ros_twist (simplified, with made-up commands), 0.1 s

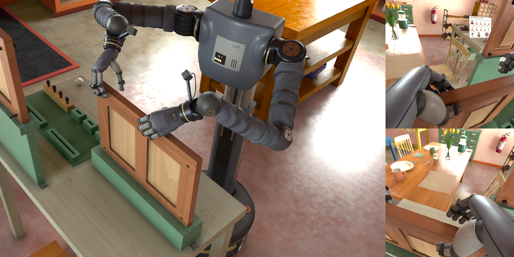R 555 -209 399, 15 49 -86, 97 -25 3, 51, tips 15 14 124, 21 79 125, 4 80 125, -13 80 122, -28 82 110. L 599 -40 380, -20 -68 -70, -94 33 -6, 18, tips 17 -31 124, 22 -65 126, 5 -64 125, -13 -62 122, -26 -60 109. Base. Camera 1399 510 1194, -69 -33 -65, -51 86 10

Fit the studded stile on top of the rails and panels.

right_twist: {linear: {x: -0.002, y: 0.004, z: 0.082}, angular: {x: 0.00, y: 0.00, z: 0.00}}
right_gripper: {position: 0.051}
right_thumb: {thumb_x: 0.000, thumb_y: 0.000, thumb_z: 0.000}
right_index: {index_x: 0.000, index_y: 0.000, index_z: 0.000}
right_middle: {middle_x: 0.000, middle_y: 0.000, middle_z: 0.000}
right_ring: {ring_x: 0.000, ring_y: 0.000, ring_z: 0.000}
right_little: {little_x: 0.000, little_y: 0.000, little_z: 0.000}
left_twist: {linear: {x: 0.000, y: 0.000, z: 0.000}, angular: {x: 0.00, y: 0.00, z: 0.00}}
left_gripper: {position: 0.003}
left_thumb: {thumb_x: 0.000, thumb_y: 0.000, thumb_z: 0.000}
left_index: {index_x: 0.000, index_y: 0.000, index_z: 0.000}
left_middle: {middle_x: 0.000, middle_y: 0.000, middle_z: 0.000}
left_ring: {ring_x: 0.000, ring_y: 0.000, ring_z: 0.000}
left_little: {little_x: 0.000, little_y: 0.000, little_z: 0.000}
cmd_vel: {linear: {x: 0.000, y: 0.000}, angular: {z: 0.00}}
